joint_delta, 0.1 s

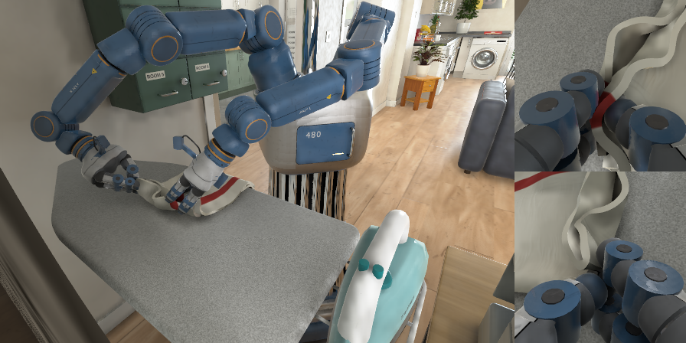R joints 47 70 -48 56 -112 -99 132, 340 -539 933, 33 73 -61, 77 -58 -28, 0, tips 0 -1 113, 21 6 119, -18 0 116. L joints -18 110 65 47 -76 38 45, 436 -414 936, 0 -68 -73, -96 21 -19, 0, tips 0 9 117, 19 -6 119, -16 -10 120. Torso joints 307. Camera 958 -319 1254, -88 11 -46, 15 99 -4

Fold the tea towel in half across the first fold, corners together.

R501500500499500499498500t500509493i494488493m503494497 L498500499498500500500500t500483489i496511494m501514492
